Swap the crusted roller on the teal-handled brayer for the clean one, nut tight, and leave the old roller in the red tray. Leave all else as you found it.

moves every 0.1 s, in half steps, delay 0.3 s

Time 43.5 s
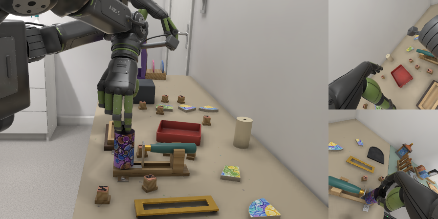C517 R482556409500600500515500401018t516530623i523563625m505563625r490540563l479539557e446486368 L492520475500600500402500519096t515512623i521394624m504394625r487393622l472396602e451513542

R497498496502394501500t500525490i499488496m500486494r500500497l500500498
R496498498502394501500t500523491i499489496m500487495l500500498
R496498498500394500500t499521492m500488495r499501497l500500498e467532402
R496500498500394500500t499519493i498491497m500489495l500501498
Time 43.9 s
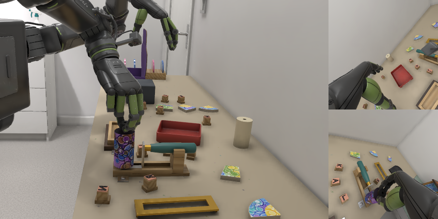C517 R482556409500600500581500441017t517531624i523563625m505563625r491540560l479540554e441486350 L492520476500600500402500519096t515512623i521394624m504394625r487393622l472396602e450513542

R496498498500398500500t499518494m500489496e465544417
R497498496502404501500t499517494i499492498m500490496r500501499l500501499
R499500497502412501500r500502499
R499500497503418499500
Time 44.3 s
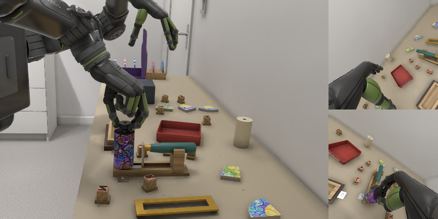C517 R482556409500600499599501516018t516531624i524563625m505563625r490541557l479541552e434494330 L492520475500600500402500519096t515512623i521394624m504394625r487393622l472396602e450513543

R501500498501420498500t499516495
R501500498500416500500e519576490
R499500497500412500500
R499500497500406500500
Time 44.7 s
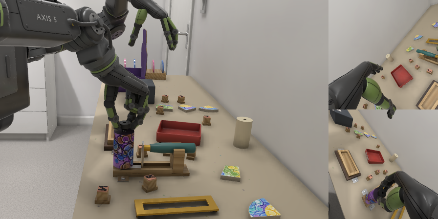C517 R482556409500600500569500573018t515530623i524563625m505563625r490542556l478542551e432505322 L492520475500600500402500519096t515512623i521394624m504394625r487393622l472396602e450513543

R498500499498398499500i498494498m501491497
R499500502500394500500
R499500502500392500500e556522574
R498500499498392499500
